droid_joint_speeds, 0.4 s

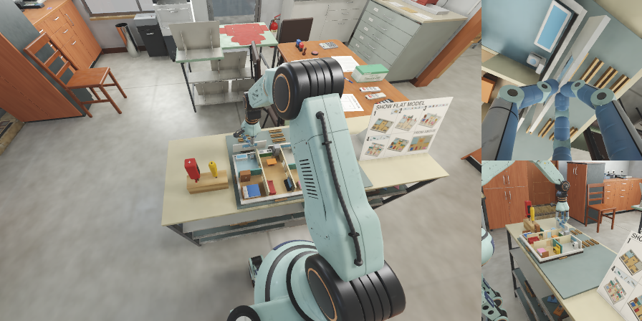R joints -6 47 83 0 44 5, 582 60 115, 2 1 -100, 100 1 2, 1, tips 0 -13 146, 5 3 145, -5 4 145. Torso joints 314. Base. Camera 38 198 774, 55 -9 -83, -17 -99 0

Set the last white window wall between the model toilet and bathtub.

[0.00, -0.02, 0.08, 0.02, -0.03, -0.01, 0.89, 0.000, 0.000, 0.000, 0.000, 0.000, 0.000, 0.000, 0.000, 0.000, 0.000, 0.000, 0.000, 0.000]
